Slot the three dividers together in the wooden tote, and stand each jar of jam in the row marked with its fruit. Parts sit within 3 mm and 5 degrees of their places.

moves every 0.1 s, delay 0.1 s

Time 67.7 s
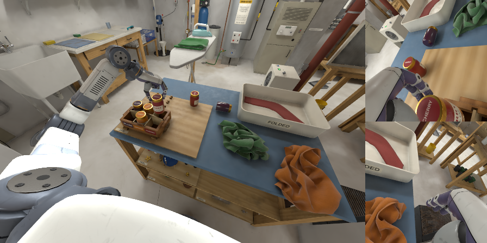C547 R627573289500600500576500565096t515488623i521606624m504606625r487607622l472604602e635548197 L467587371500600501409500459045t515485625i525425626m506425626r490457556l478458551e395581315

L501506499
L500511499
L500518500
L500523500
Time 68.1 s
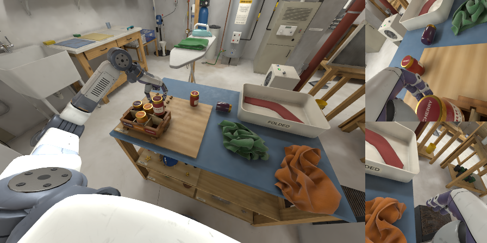C547 R627573289500600500576500565096t515488623i521606624m504606625r487607622l472604602e635548197 L468592371499600501409500459045t515485625i525425626m506425626r490457556l478458551e394583314

L500526500501500500500
L500525500
L500521499
L500517499
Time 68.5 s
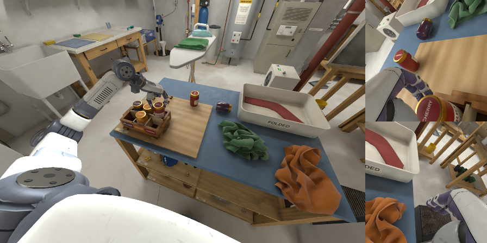C547 R627573289500600500576500565096t515488623i521606624m504606625r487607622l472604602e635548197 L468602371499600501409500459045t515485625i525425626m506425626r490457556l478458551e392586310

L500511499
L500507500
L500504500
L500502500
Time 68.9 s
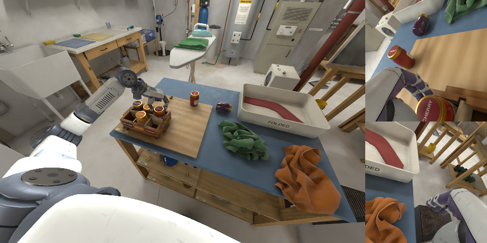C547 R627573289500600500576500565096t515488623i521606624m504606625r487607622l472604602e635548197 L467607371499600502409500459045t515485625i525425626m506425626r490457556l478458551e392588308

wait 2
Lt502488498i499506499m500506498
Lt501500500i500501500m500501500
L501499500t500502500i500498500m500498500
Lt500504500i500495500m500496500
Lt500508500i500488500m500488500r500501502l500501501
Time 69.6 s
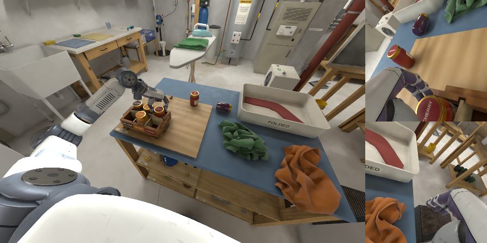C547 R627574289500600500576500565096t515488623i521606624m504606625r487607622l472604602e635548197 L468607371499600502409500459050t515488625i525423626m506423626r490457556l478458551e392588309

Lt500508500r500503503l501503503
Lt500503500i499494500m500493500r500502506l501502505
Lr500501504
Lt500498500m500501500r500500503l500500503
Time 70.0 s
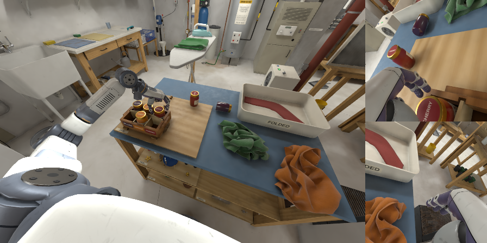C547 R627573289500600500576500565096t515488623i521606624m504606625r487607622l472604602e635548197 L468607371499600502409500459065t515494624i524414626m506413626r490459561l479461555e392588309

L500496500r500500502l500499503
L501487500t500499500r500500502
L509481507r500500502l500500502
L524479519r500500502
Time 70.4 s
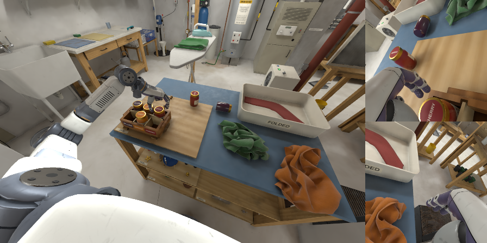C547 R627573289500600500576500565096t515488623i521606624m504606625r487607622l472604602e635548197 L469602372499600502409500459064t515493624i524414626m506414626r490459564l478460558e394587311

L537485530r500500502l500500501
L545493535499500500500r500500502l501500501
L547500537
L547503537
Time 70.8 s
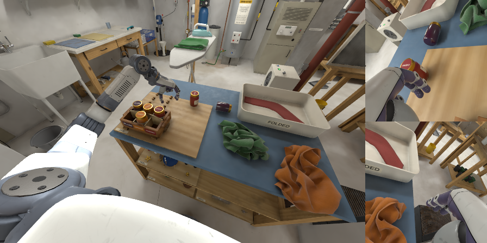C547 R627574289500600500576500565096t515488623i521606624m504606625r487607622l472604602e635548197 L486599386499600500409499459064t515493624i524414626m506414626r490460566l479461559e414587325

L546504536
L547505536
L547505537
L545505536
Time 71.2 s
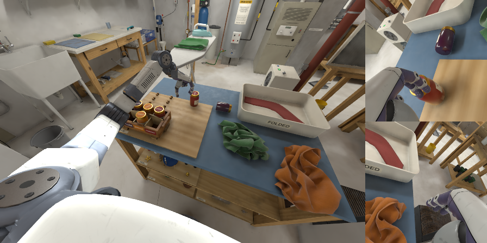C547 R627574289500600500576500565096t515488623i521606624m504606625r487607622l472604602e635548197 L508600402499600500409499459064t515493624i524414626m506414626r490460566l479461559e436582334

L538505530
L527504522
L515503513
L505502506
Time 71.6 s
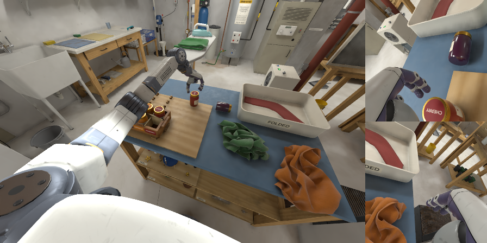C547 R627574289500600500576500565096t515488623i521606624m504606625r487607622l472604602e635548197 L517601410499600500409499459064t515493624i524414626m506414626r490460566l479461559e452574337

L501501502
hold
hold
L499508501
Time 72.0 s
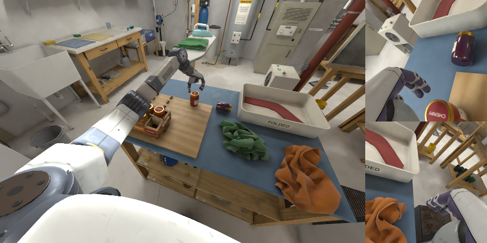C547 R627573289500600500576500565096t515488623i521606624m504606625r487607622l472604602e635548197 L518602411499600501409500459064t515493624i524414626m506414626r490460566l479461559e453574337

L499515501
L499519500
L500517500
L500510500
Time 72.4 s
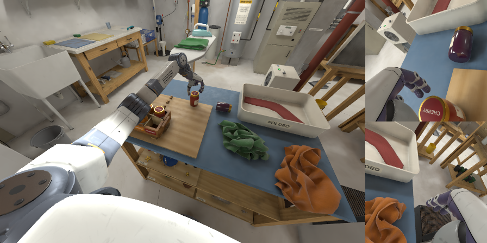C547 R627573289500600500576500565096t515488623i521606624m504606625r487607622l472604602e635548197 L518608411499600501409500459064t515493624i524414626m506414626r490460566l479461559e452577336

hold
hold
hold
Lt500496500i500504500m500505500
hold
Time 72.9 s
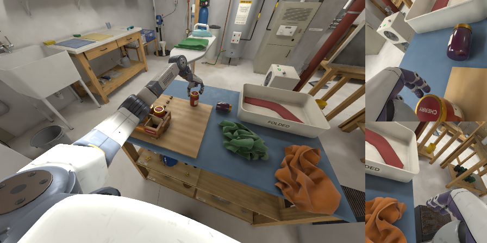C547 R627573289500600500576500565096t515488623i521606624m504606625r487607622l472604602e635548197 L518609411499600501409500459062t515492624i524414626m506415626r490460566l479461559e452577336

Lt500496500m500505500
Lt500496500i500504500m500506500
Lt500496500i500504500m500506500
Lt500496500i500504500m500506500
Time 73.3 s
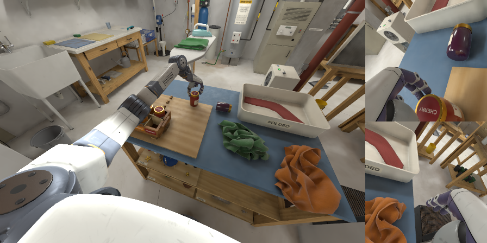C547 R627573289500600500576500565096t515488623i521606624m504606625r487607622l472604602e635548197 L518609411499600501409500459051t515487625i524420626m506422626r490460566l479461559e452577336

Lt500496500i500505500m500501500
Lt500501500i500505500
Li500506500
Lt500495499i500503499m500505498
Lt501484498i499506499m500509498r500500497l500500498
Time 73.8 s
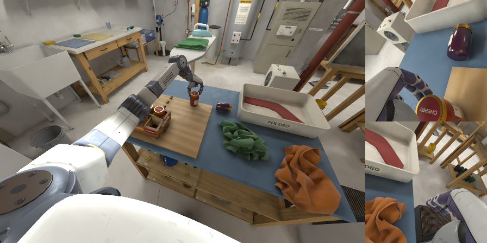C547 R627574289500600500576500565096t515488623i521606624m504606625r487607622l472604602e635548197 L518609411500600501409500459049t515488624i524424626m506424626r490460566l479461559e452577336

Lt502475496i499509498m500512497
L499499500t502475496i499511498r500500497l500500497
L497493498t502476495i499513497m499513496r500500497
L494486494r500500497l501499498
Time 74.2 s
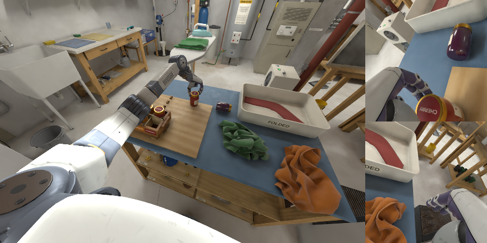C547 R627574289500600500576500565096t515488623i521606624m504606625r487607622l472604602e635548197 L517609410499600501409499459045t515485624i524424625m506425625r490460562l479461556e452577336

L485477485t502476495i498513498r500500497l501499498
L475471474r500500497l501499498
L467469467
L464471465i499512498r500499497l500500498
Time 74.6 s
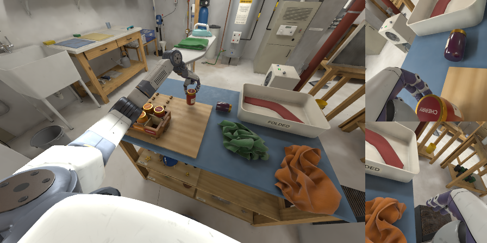C547 R627573289500600500576500565096t515488623i521606624m504606625r487607622l472604602e635548197 L506597400499600501409500459045t515485624i523424626m506425625r490460559l479459554e439581334

L464473464
L465474464l500500498
L464474464
L463474463r499499499l500499499e460496487
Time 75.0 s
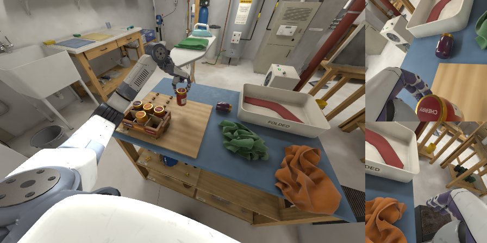C547 R627574289500600500576500565096t515488623i521606624m504606625r487607622l472604602e635548197 L491587385499600502409500459045t515485624i524424626m506425625r490459557l479459552e422583330

L463475463
L463475463
L464475464t501476495r500499499l500499499
L464477464
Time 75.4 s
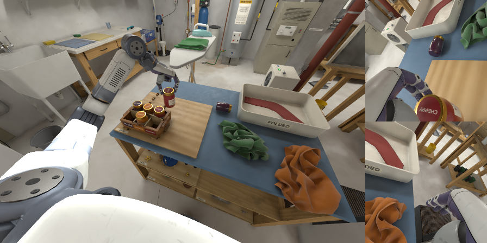C547 R627574289500600500576500565096t515488623i521606624m504606625r487607622l472604602e635548197 L478578372499600502409500459045t515485624i524424626m506425625r490458556l478458551e406581323

L463484463
L463494463
L470514471
L480532480
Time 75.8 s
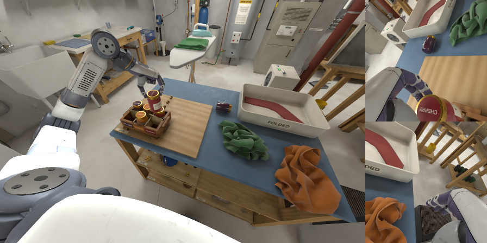C547 R627574289500600500576500565096t515488623i521606624m504606625r487607622l472604602e635548197 L464577358499600502409500459045t515485624i524424626m506425625r490457556l478458551e390579312

L491534490
L497524497499500500500
L499510500
L500503500
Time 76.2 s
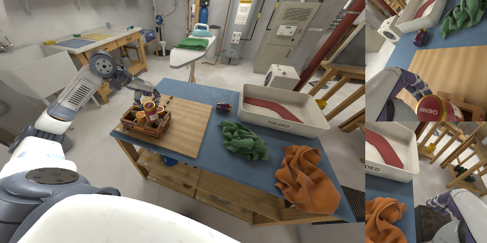C547 R627574289500600500576500565096t515488623i521606624m504606625r487607622l472604602e635548197 L461588355500600500409500459045t515485624i524424626m506425625r490457556l478458551e384581304

hold
hold
hold
L501500500499500500500
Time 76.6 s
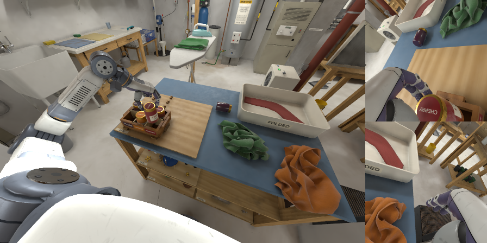C547 R627574289500600500576500565096t515488623i521606624m504606625r487607622l472604602e635548197 L461588355500600500409500459045t515485624i524424626m506425625r490457556l478458551e384581304

L501501501498500500500
L501506501
L500511500
L500518499
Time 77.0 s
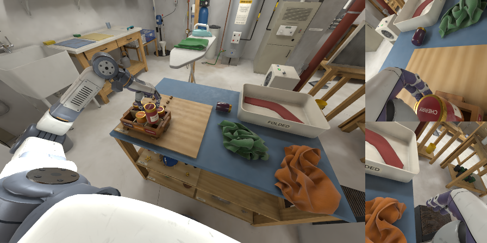C547 R627574289500600500576500565096t515488623i521606624m504606625r487607622l472604602e635548197 L461591356500600498409499459045t515485624i524424626m506425625r490457556l478458551e384582303

L500523499
L500526500
L500525500
L500521500
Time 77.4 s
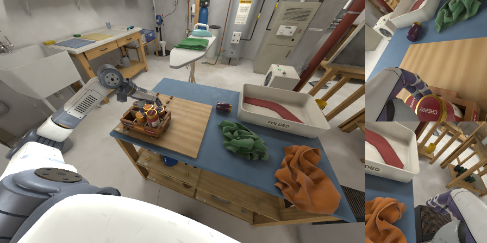C547 R627574289500600500576500565096t515488623i521606624m504606625r487607622l472604602e635548197 L461601356500600498409499459045t515485624i524424626m506425625r490457556l478458551e383585299

L500517500
L500511500
L500507499
L500504499
